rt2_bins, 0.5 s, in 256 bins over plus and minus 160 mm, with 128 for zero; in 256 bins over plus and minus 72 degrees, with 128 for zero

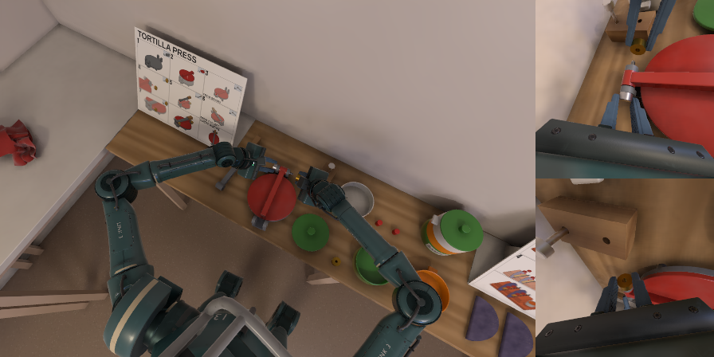R 581 52 51, 38 50 -78, -88 -7 -47, 25. L 582 164 38, 46 -55 -70, -86 -8 -50, 21. Base. Camera 217 4 923, 33 16 -93, 47 -88 2

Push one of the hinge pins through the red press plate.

0 134 136 121 128 127 128 255 128 128 128 128 128 128 255 128 128 128
